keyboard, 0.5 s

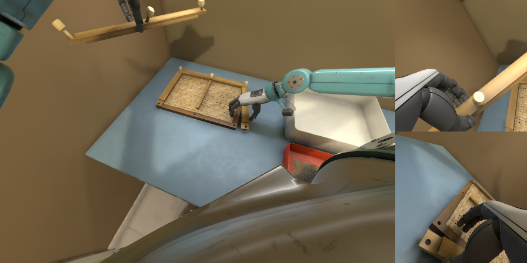R 182 473 382, -5 100 1, -94 -5 33, 62, tips 15 8 124, 24 85 125, 6 85 125. L -156 164 436, 1 100 8, 55 6 -83, 24, tips 15 -27 125, 24 -65 125, 7 -65 125. Base. Head -26 57. Camera 513, 0 84 54, 100 0 0

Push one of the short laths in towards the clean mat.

R> a31 f3 w6 L> x15
